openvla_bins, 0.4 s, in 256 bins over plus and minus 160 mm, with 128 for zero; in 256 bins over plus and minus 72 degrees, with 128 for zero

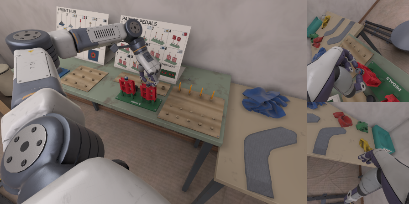R 574 304 96, 0 70 72, 74 -49 47, 96, tips 15 -12 123, 21 106 124, 4 106 125, -13 107 122, -28 104 102. L -21 -80 665, -1 70 72, -75 -48 46, 10, tips 17 -29 107, 18 -65 108, 7 -43 74, -10 -40 66, -21 -39 59. Base. Head 47 46. Camera 535, 0 -70 -72

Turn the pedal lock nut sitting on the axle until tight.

128 128 128 128 128 128 255 128 128 128 128 128 128 128 128 128 128 128 128 128 128 128 127 128 128 128 73 71 28 128 128 128 128 128 128 128 128 128 128 128 128 128 128 128 128 128 128 128 128
